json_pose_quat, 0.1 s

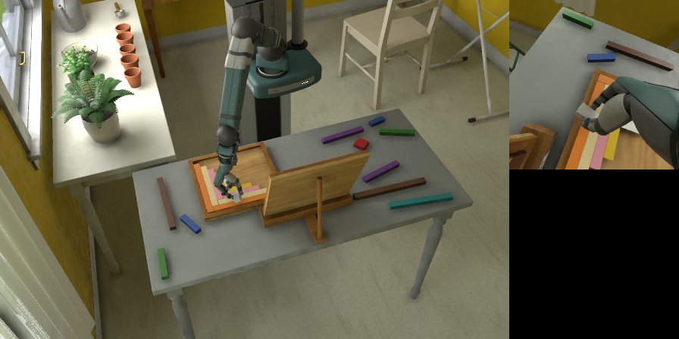R 517 -349 842, 42 40 -82, -21 -83 -51, 10, tips 16 28 124, 15 62 125, 6 44 64. Base. Camera 1689 -665 2216, -66 22 -72, 37 93 -5
{"arm": {"position": [0.517, -0.349, 0.842], "rotation": [0.242, -0.940, 0.157, -0.183], "gripper": 0.010, "thumb": [0.016, 0.028, 0.124], "index": [0.015, 0.062, 0.125], "middle": [0.006, 0.044, 0.064]}, "base": [0.000, 0.000, 0.000]}

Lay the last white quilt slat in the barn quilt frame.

{"arm": {"position": [0.480, -0.336, 0.840], "rotation": [0.265, -0.873, 0.356, -0.200], "gripper": 0.000, "thumb": [0.017, 0.041, 0.121], "index": [0.017, 0.050, 0.121], "middle": [0.006, 0.044, 0.063]}}
